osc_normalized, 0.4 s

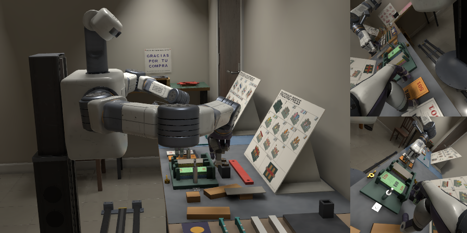R 421 -110 882, -1 1 -100, -1 100 1, 34, tips 15 13 109, 16 81 111, 6 43 74, -10 40 66, -22 39 60. L 325 193 837, 0 0 -100, -2 100 0, 59, tips 15 -10 124, 24 -83 125, 7 -84 125, -10 -40 66, -21 -39 59. Base. Camera 213 -1449 1328, 6 98 -21, 100 -7 -3

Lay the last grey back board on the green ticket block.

[0.244, -0.445, -0.080, -0.006, -0.015, -0.001, 0.29, 0.000, 0.000, 0.000, 0.000, 0.000, 0.000, 0.000, 0.000, 0.000, 0.000, 0.000, 0.000, 0.000, 0.000, 0.000, 0.000, 0.000, 0.000, 0.000, 0.000, 0.000, -0.23, 0.000, 0.000, 0.000, 0.000, 0.000, 0.000, 0.000, 0.000, 0.000, 0.000, 0.000, 0.000, 0.000, 0.000, 0.000, 0.000, 0.000, 0.000]
